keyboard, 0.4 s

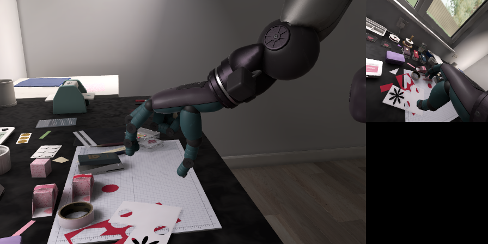R -39 204 480, -29 95 10, -90 -31 31, 68, tips 15 5 124, 23 88 125, 6 89 125, -10 40 66, -21 39 60. Camera 344, 0 30 95, 100 0 0

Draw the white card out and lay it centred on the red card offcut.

> r1
